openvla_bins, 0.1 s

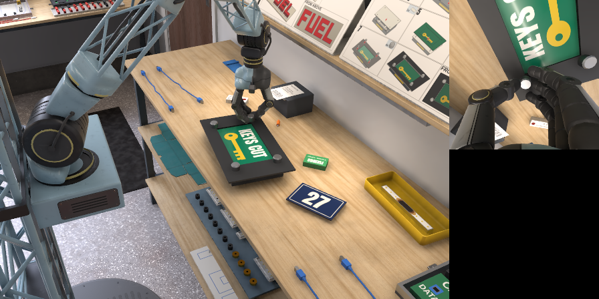R 91 -120 1543, 2 82 57, -99 -6 12, 19, tips 0 -19 174, 30 15 176, 0 24 179, -30 15 176. Camera 869, -2 -82 -57

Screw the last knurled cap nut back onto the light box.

128 128 128 129 157 149 8 128 128 128 128 128 128 128 128 128 128 128 128
